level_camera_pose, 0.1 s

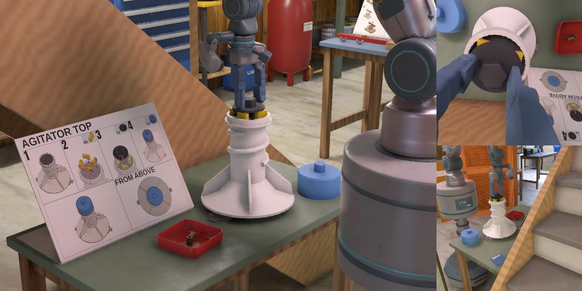R 56 488 1694, 0 100 1, -82 0 -57, 47. Base. Camera 778, 0 34 94, 100 0 0
R514622673500600501418500443047 B500500500

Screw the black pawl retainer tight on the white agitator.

R516622672499600501459500409047
